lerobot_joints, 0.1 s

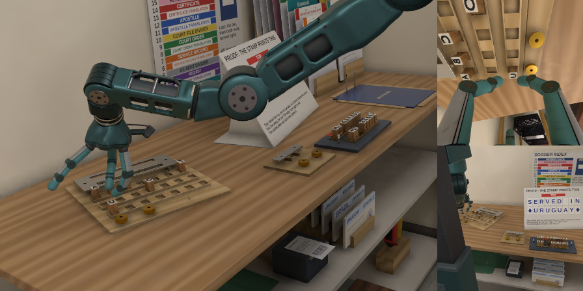R joints -33 51 53 -33 -92 -96, 602 287 73, 7 18 -98, -62 78 10, 91, tips 0 -24 152, 21 12 152, -99 57 134. Torso joints 604. Base. Camera -237 947 519, 59 -74 -34, -80 -60 -8
{"j1.pos": -32.9, "j2.pos": 51.4, "j3.pos": 53.5, "j4.pos": -33.2, "j5.pos": -91.9, "j6.pos": -96.4, "grip.pos": 62, "thumb_x.pos": 0.0, "thumb_y.pos": -23.7, "thumb_z.pos": 152.3, "index_x.pos": 20.5, "index_y.pos": 11.8, "index_z.pos": 152.3, "middle_x.pos": -98.7, "middle_y.pos": 57.0, "middle_z.pos": 134.2, "t1.pos": 603.9, "forward.pos": 0.0, "left.pos": 0.0, "turn_left.pos": 0.0}

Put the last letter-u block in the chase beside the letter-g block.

{"j1.pos": -33.9, "j2.pos": 51.5, "j3.pos": 52.9, "j4.pos": -33.9, "j5.pos": -91.2, "j6.pos": -98.4, "grip.pos": 61, "thumb_x.pos": 0.0, "thumb_y.pos": -23.8, "thumb_z.pos": 152.3, "index_x.pos": 20.7, "index_y.pos": 11.4, "index_z.pos": 152.3, "middle_x.pos": -98.8, "middle_y.pos": 57.1, "middle_z.pos": 134.2, "t1.pos": 603.9, "forward.pos": 0.1, "left.pos": 0.0, "turn_left.pos": 0.0}
